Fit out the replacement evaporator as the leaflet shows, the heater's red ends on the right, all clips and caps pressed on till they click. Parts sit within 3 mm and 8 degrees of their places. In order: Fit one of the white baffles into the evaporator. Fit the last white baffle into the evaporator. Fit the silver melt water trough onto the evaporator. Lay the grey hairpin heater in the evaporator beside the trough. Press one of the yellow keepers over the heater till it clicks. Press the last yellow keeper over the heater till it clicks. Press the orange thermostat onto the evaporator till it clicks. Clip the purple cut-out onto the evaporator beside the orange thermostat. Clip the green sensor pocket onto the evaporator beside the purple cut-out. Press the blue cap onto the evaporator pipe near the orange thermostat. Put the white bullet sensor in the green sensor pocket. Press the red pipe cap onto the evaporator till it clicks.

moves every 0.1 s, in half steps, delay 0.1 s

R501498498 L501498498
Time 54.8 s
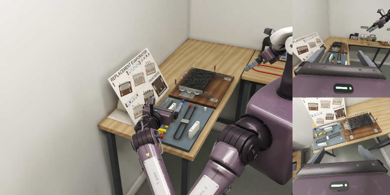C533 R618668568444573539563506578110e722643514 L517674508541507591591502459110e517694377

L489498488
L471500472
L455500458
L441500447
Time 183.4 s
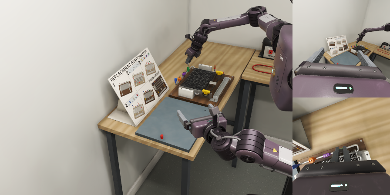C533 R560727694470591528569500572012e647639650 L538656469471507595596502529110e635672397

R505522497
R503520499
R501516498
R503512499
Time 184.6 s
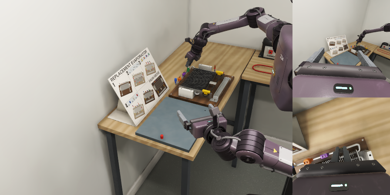C533 R560733694470591529569500572012e645641650 L538656469471507595596502529110e634672397

hold
R503496499
R503484497
R503464497
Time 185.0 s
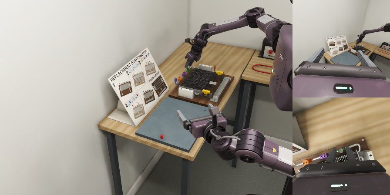C533 R560734694470591528569500572031e645641650 L538656470471507595596502529110e635672397

R499454485500498500500
R488456460500492500500
R479466434500484500500
R470478412500478500500
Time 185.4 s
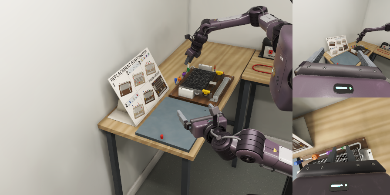C533 R558725688469591527566500575031e648639650 L538656470471507595596502529110e635672397

R467488401500476500500
R466494397502474501500
R467498395499474502500
R467498395499474502500e471494499
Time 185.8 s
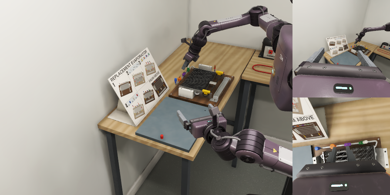C533 R551723666464591522551499586031e648639650 L538656469471507595596502529110e635672397

R468500397500476500500
R466500398500476500500
R466504397499474502500
R467504395499474502500
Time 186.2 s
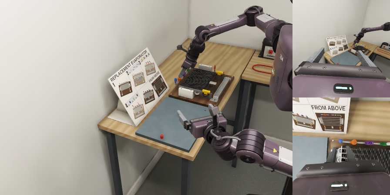C533 R544723647461591515536500593031e642638649 L538656469471507595596502529110e635672397

R470506398499474502500
R468506397499474502500
R468506397500476500500
R468508397500476500500e434500477
